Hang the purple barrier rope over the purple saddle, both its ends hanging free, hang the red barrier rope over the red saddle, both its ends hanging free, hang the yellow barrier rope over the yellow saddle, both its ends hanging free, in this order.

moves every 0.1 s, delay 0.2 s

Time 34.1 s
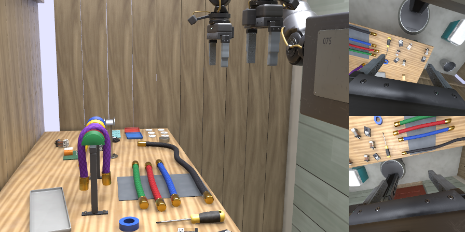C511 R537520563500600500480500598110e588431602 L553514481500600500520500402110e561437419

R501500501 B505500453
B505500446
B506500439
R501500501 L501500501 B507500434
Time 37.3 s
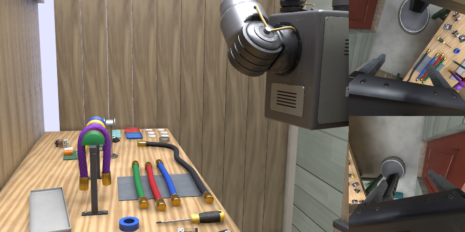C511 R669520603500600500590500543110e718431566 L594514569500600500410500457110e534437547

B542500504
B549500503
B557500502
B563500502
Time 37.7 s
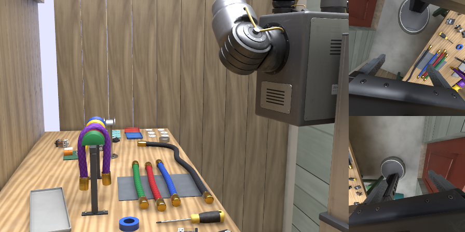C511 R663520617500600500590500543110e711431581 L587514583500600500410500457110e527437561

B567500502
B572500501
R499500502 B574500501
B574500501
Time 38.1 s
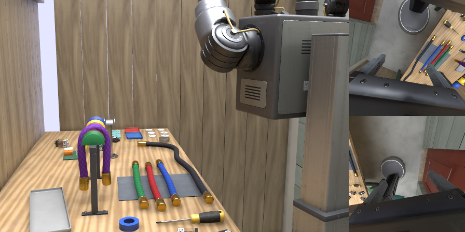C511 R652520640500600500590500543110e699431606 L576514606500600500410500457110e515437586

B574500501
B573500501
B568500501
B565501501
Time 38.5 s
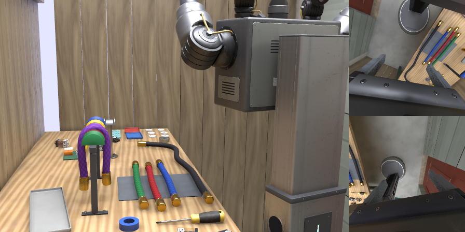C511 R638520668500600500590500543110e687431633 L563514634500600500410500457110e503437613

B558501501
B552500500
B544500498
B536500500
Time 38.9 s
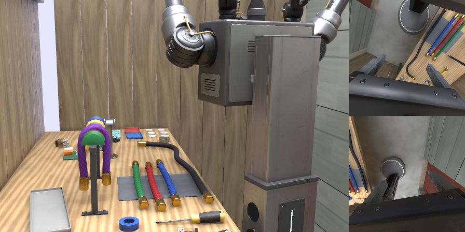C511 R627520692500600500590500543110e676431655 L551514657500600500410500457110e492437635

B527500501
B517500500
hold
B502500502
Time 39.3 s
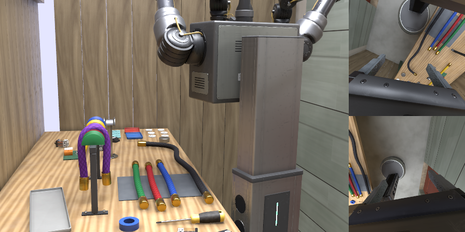C511 R621520705500600500590500543110e670431666 L545514670500600500410500457110e487437646

B501500508
B502500517
B503500527
R497501503 L497501503 B503500536
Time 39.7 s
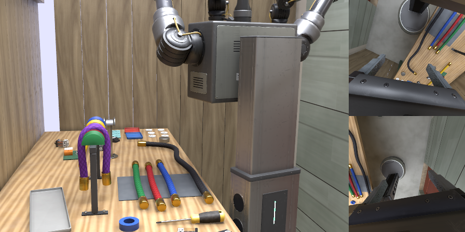C511 R618519706500600500589500545110e668431669 L544514669500600500411500455110e485437645

B505501544
B505501551
R499499499 L499499498 B506501557
B507501563
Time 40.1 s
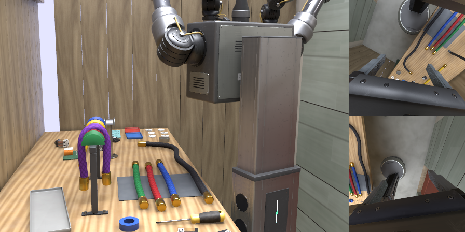C511 R605520713500600500584500554110e658431683 L535514669500600500416500446110e479437636

B508501569
B508501575
R498500500 B508501578
B509501582
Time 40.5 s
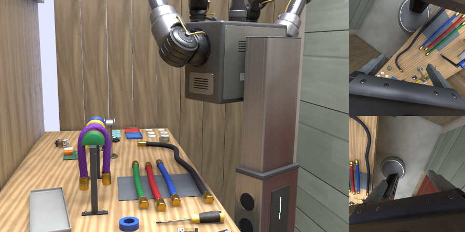C511 R581520720500600500573500569110e637431701 L520514664500600500427500431110e470437621

B509501585
B509501587
B509501587
B510501587
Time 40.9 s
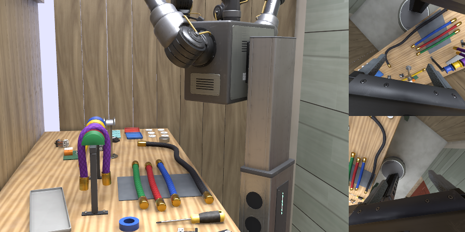C511 R545520723500600500552500586110e607431718 L501514652500600500448500414110e465437600

L500500499 B510501587
B509501586
B509501584
B509501581
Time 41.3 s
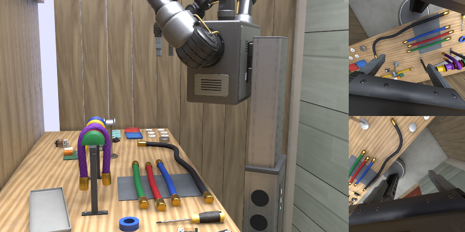C511 R515520718500600500532500595110e573431727 L488514640500600500468500405110e464437578

B508501576
B507501572
B507501567
B507501562
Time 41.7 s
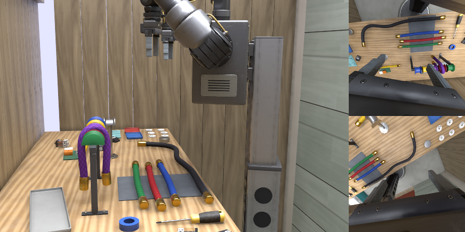C511 R487520706500600500510500600110e542431729 L478514623500600500490500400110e469437559

B506501553
B505501547
L501500501 B504501539
B503501532
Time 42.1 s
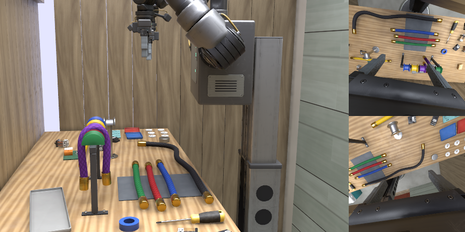C511 R466520692500600500491500600110e519431725 L472514609500600500509500400110e474437545

R502500501 B502501524
B501501515
R501500502 B501501508
R501499501 L500500501
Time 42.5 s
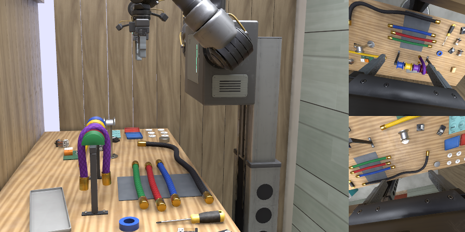C511 R459520686500600500484500599110e510431722 L471514603500600500516500401110e478437540

hold
hold
hold
hold
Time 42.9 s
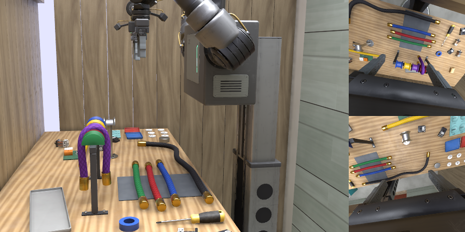C511 R458520685500600500483500599110e509431722 L471514603500600500517500401110e478437540

L497503495500500500460 B500500500
L493507490500500500460e501499492
L486513481500500500460e500499483
L479519472e495504477
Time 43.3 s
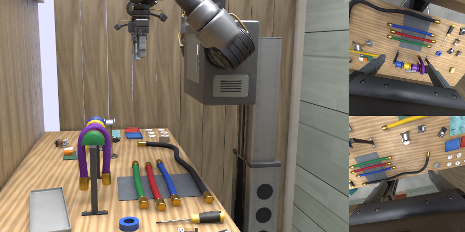C511 R458520685500600500483500599110e509431722 L469516601500600500517500401103e478437539

L473525464500500500460
L469529458500500500466
L467531456
L467531455
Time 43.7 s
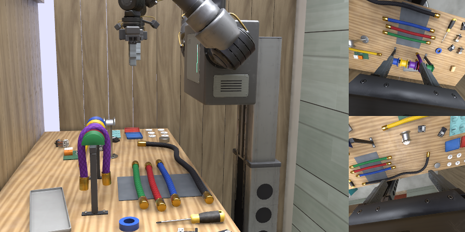C511 R458520685500600500483500599110e509431722 L459525587500600500516500401055e474441529

L468530457
L468530457
L468529458
L470529459e496517475
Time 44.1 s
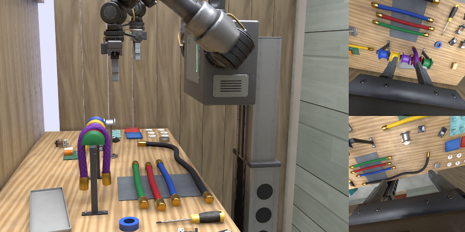C511 R458520685500600500483500599110e509431722 L448536572500600500516500401048e469449515

L474525465e506496490
L479520472e515477507
L487509483500499501500e515474514
L494504492e510484509
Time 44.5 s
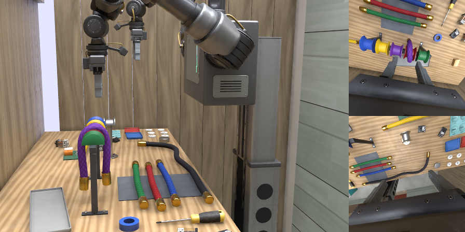C511 R458519685500600500483500599110e509431722 L437547557500600500516500401048e471450511

hold
hold
hold
hold
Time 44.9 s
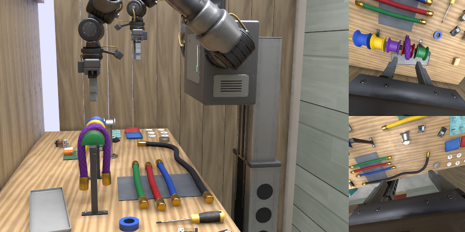C511 R459520685500600500483500599110e509431722 L437547556500600500517500402048e473446513

hold
L500507500
L499517499
L498534497
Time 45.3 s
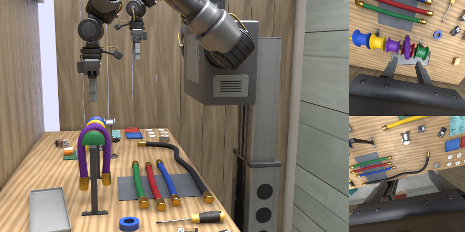C511 R458520685500600500483500599110e509431722 L437548556500600500517500402048e473446513

L497545497
L498547498
L499540499
L500524500
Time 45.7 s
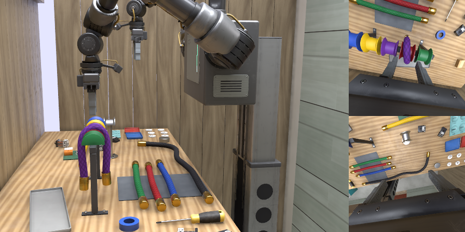C511 R458520685500600500483500599110e509431722 L436563555500600500517500402048e466456513

L501513501
hold
hold
L500500499
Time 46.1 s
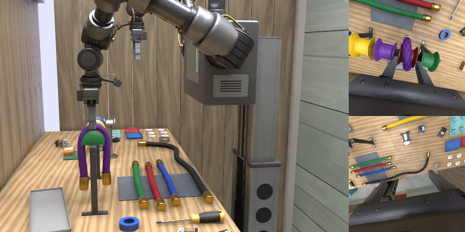C511 R458520685500600500483500599110e509431722 L436570555500600500517500402048e463461514

hold
hold
L500500500500500500460
L500500500500500500460
L501500500500500500460
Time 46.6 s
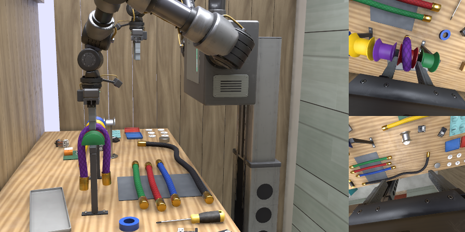C511 R458520685500600500483500599110e509431722 L436570555500600500517500402048e463461514

L501500500500500500460
hold
hold
L500498500
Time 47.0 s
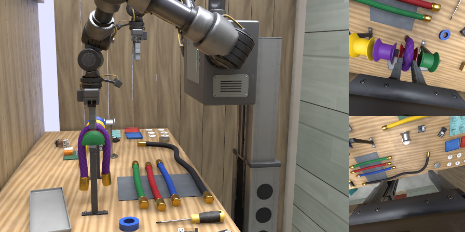C511 R458520685500600500483500599110e509431722 L436570555500600500517500402023e463461514

L500495500
L500489500
L500482500
L500473500e512480500
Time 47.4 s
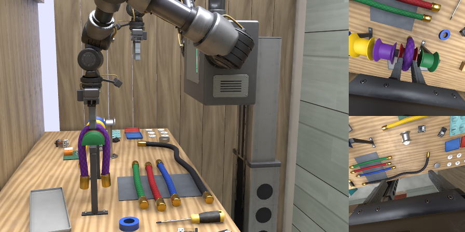C511 R458520685500600500483500599110e509431722 L436569555500600500517500402023e463460513

L501465500e516475500
L501457500e520470501
L501451501e525465504
L500449500e529462508
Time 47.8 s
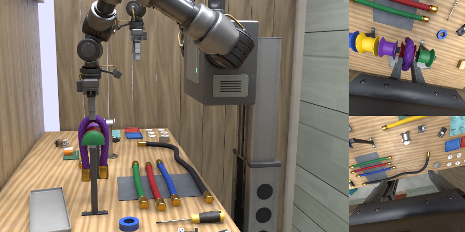C511 R458520685500600500483500599110e509431722 L436559555500600500517500402023e469451513

L500450500e530463512
L500453500e530466513
L500457500e529470514
L500462500e526475514
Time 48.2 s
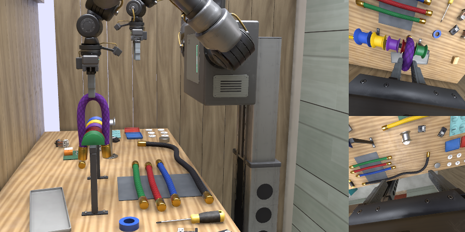C511 R458520685500600500483500599110e509431722 L436540555500600500517500402023e480437517

L500467500e522479512
L500472500e519483511
L501476500e516487510
L500478502e514490509
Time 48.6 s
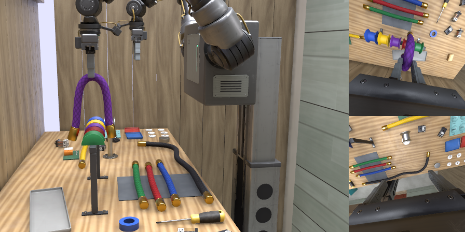C511 R458519685500600500483500599110e509431722 L436526555500600500517500402023e489429522

L499479505e510492509
L498482510e506494510
L498485515e503497512
L497487519e501498514
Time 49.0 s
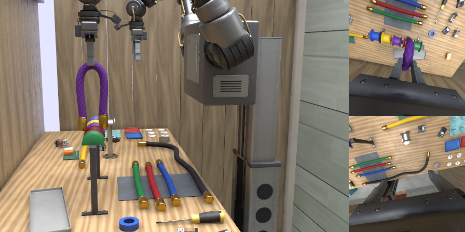C511 R458519685500600500483500599110e509431722 L435518556500600500517500402023e493425525

L497490521
L497492521
L497496520
L498498517
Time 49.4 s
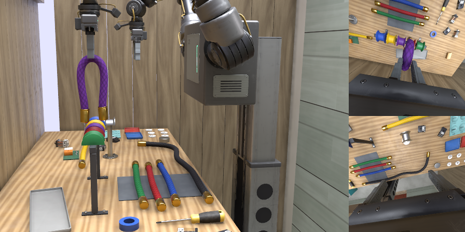C511 R458520685500600500483500599110e509431722 L434513564500600500517500402023e493425531

L498499514
L499499509
hold
hold
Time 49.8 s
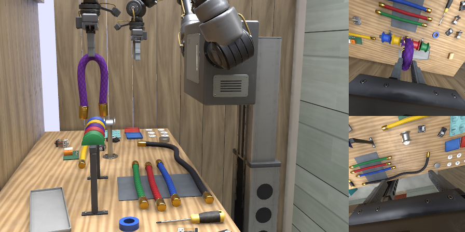C511 R458520685500600500483500599110e509431722 L433513570500600500517500402023e491426535

hold
hold
hold
hold
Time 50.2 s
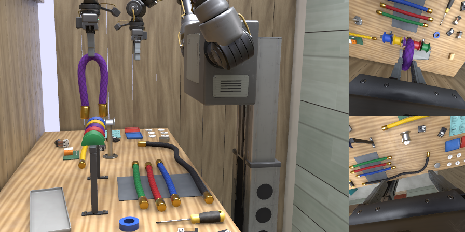C511 R458520685500600500483500599110e509431722 L433513570500600500517500402023e491426535

hold
hold
hold
hold
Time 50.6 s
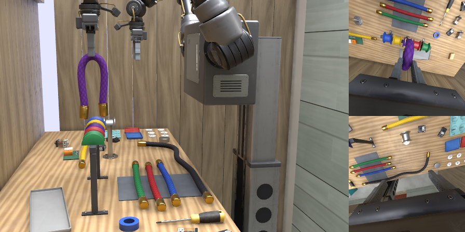C511 R458520685500600500483500599110e509431722 L433513570500600500517500402023e491426535

hold
hold
L501504500
L501509500
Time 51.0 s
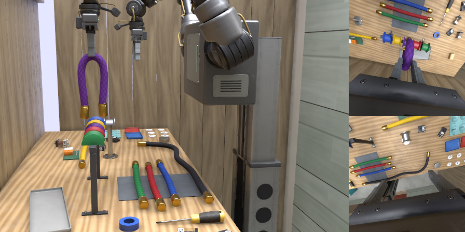C511 R458520685500600500483500599110e509431722 L433513570500600500517500402023e491426535

L501519500
L500527500
L500535500
L500541500
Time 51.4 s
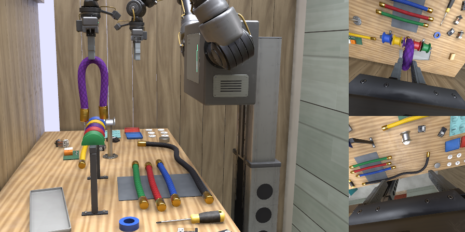C511 R458520685500600500483500599110e509431722 L433518570500600500517500402023e488428534

L501548500
L501553500
L500558500
L500560500
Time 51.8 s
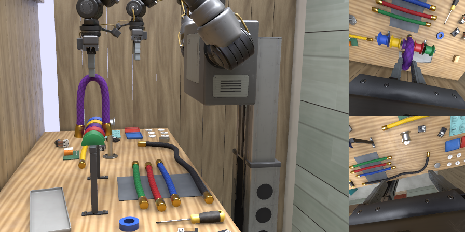C511 R458520685500600500483500599110e509431722 L433535570500600500517500402023e479436533

L500559500e472533506
L501555500e473535502
L501544500e476533497
L501531500
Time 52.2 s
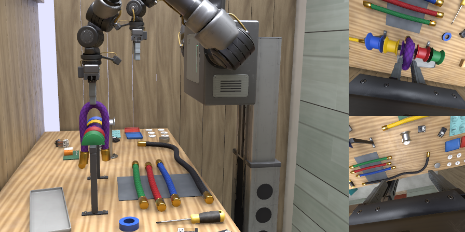C511 R458520685500600500483500599110e509431722 L433560570500600500517500402023e468448535

L500516499
L500508499
hold
hold
